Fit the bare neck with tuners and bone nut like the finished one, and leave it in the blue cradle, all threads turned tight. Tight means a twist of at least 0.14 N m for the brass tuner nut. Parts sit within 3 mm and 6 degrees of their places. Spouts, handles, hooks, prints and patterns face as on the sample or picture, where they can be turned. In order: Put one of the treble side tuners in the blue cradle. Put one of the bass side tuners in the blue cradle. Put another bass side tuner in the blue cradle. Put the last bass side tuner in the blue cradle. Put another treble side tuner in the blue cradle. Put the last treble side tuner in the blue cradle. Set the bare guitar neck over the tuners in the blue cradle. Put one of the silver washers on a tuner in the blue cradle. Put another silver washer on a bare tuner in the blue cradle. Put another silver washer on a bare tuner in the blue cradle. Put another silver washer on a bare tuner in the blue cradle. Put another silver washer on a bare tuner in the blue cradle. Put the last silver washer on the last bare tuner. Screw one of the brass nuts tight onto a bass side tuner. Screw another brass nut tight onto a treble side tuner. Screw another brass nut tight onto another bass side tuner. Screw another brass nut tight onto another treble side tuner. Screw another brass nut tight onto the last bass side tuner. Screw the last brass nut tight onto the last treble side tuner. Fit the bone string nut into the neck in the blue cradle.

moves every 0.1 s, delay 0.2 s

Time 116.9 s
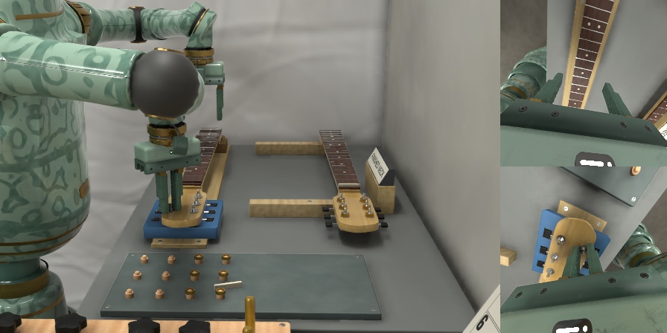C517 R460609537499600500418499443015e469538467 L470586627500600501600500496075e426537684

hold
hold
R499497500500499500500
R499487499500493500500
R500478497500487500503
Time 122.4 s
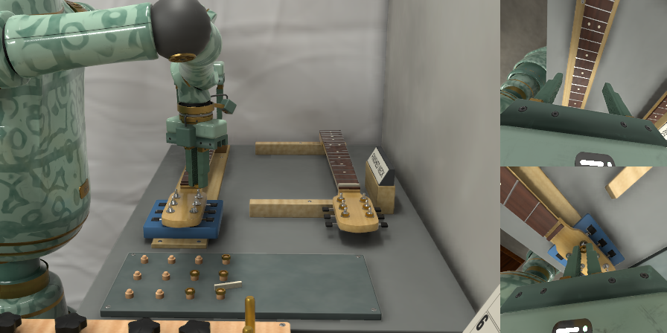C517 R472604556500600500586500449012e472522489 L470586627500600501600500496075e426537684

R500506499
R500511499
R499512499
R499508500500503500500
R500504500500522500500
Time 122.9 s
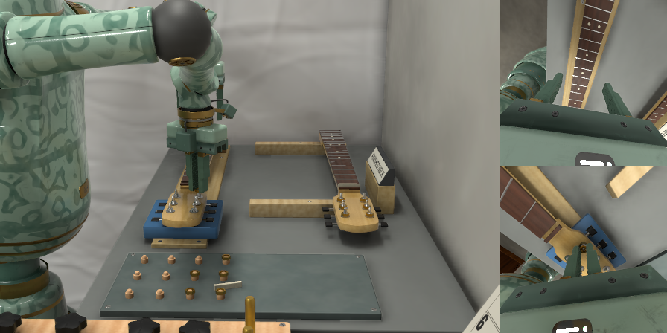C517 R472607556500600500586500449012e473523489 L470586627500600501600500496075e426537684

R500502500501542500500
R500502500501553500500
R500502500500556500500
R500502500500557500500e500516495
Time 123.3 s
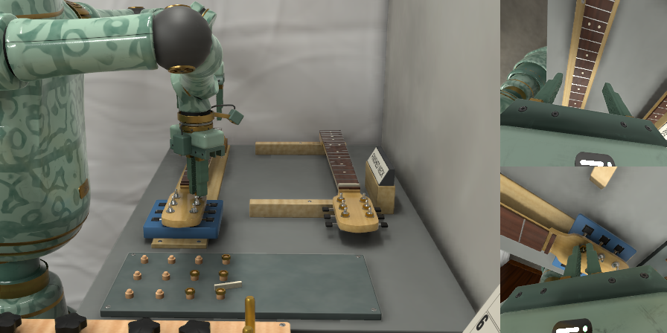C517 R472608556500600500560500420012e473526488 L469586627500600501600500496075e426537684

R500502500500556500500
R500502500501556500500
R500502500501556500500
R500502500500556500500
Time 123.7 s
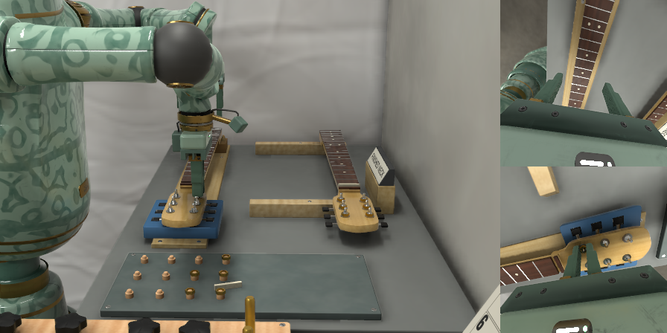C517 R472608556500600500485500401012e473531487 L470586627500600501600500496075e426536684

R500502500500556500500e499519496
R500502500500556500500
R500502500501556500500
R500502500501556500500
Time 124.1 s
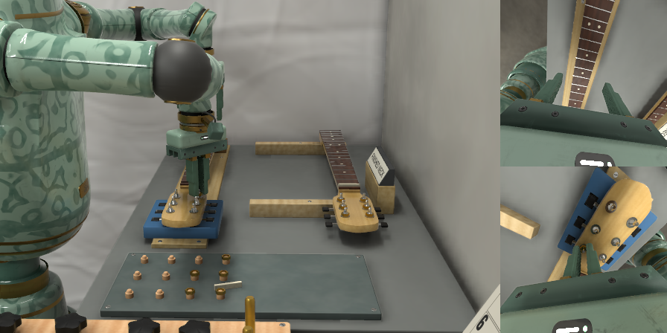C517 R472608556500600500419500441012e473537485 L470587627500600501600500496075e426537684

R500501500500557500500
R500501500500557500500
R500502500500556500500e496521498
R500501500500556500500
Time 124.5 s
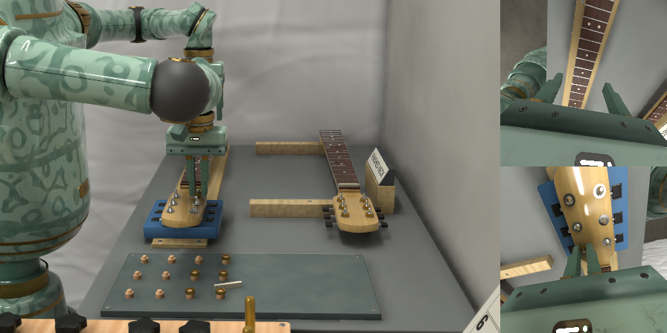C517 R472608556499600500401499517012e472543484 L470586627500600501600500496075e426537684

R500501500500556500500
R500501500500556500500
R500501500500556499500
R500501500500556499500e498508499
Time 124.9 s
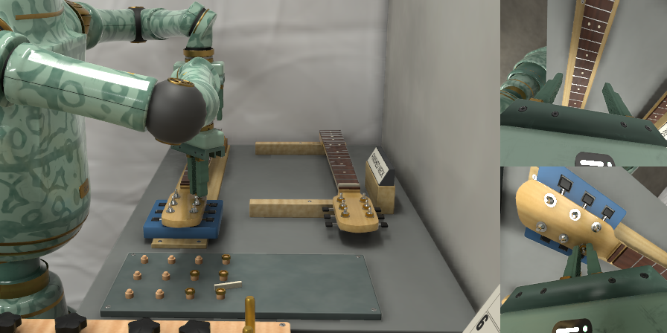C517 R472608556499600500443500582012e470551484 L470586627500600501600500496075e426537684

R500501500501556500500e499502499
R500501500501556500500e500501499
R500501500500556500500e500501500
R500501500500556500500e500500501
